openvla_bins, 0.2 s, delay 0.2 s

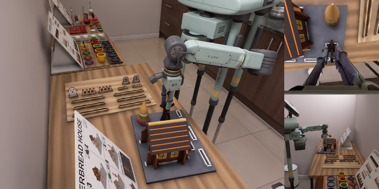R 106 38 824, -3 81 59, -20 -58 79, 18. Base. Camera 618, 3 -81 -59

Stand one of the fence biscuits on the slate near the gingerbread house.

128 120 122 128 128 128 38 128 128 128
